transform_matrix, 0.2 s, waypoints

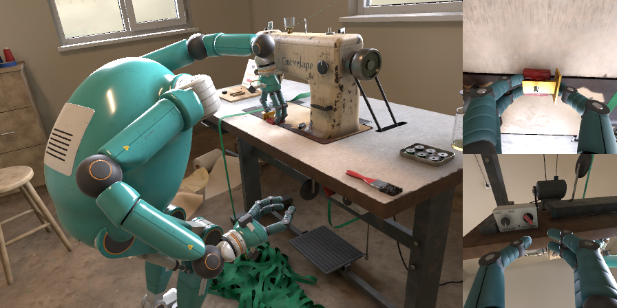R 94 -487 669, 97 -19 14, 19 98 0, 26, tips 0 -22 145, 12 21 147, -12 21 147. L 405 -240 784, 9 -3 -100, 36 93 0, 50, tips 0 34 145, 12 -33 146, -12 -33 147. Base. Camera -509 -930 1150, 65 65 -40, 67 -73 -11
right matrix: 0.136 0.193 0.972 0.094 -0.029 0.981 -0.191 -0.487 -0.990 -0.002 0.139 0.669; gripper: 0.026; thumb: 0.000 -0.022 0.145; index: 0.012 0.021 0.147; middle: -0.012 0.021 0.147
left matrix: -0.930 0.356 0.092 0.405 0.355 0.934 -0.034 -0.240 -0.098 0.002 -0.995 0.784; gripper: 0.050; thumb: 0.000 0.034 0.145; index: 0.012 -0.033 0.146; middle: -0.012 -0.033 0.147
base: 0.000 0.000 0.000

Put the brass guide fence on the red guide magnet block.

right thumb: 0.000 -0.022 0.146
left matrix: -0.930 0.356 0.093 0.405 0.355 0.934 -0.032 -0.239 -0.098 0.003 -0.995 0.780; gripper: 0.035; thumb: 0.000 0.021 0.143; index: 0.012 -0.022 0.145; middle: -0.012 -0.022 0.145
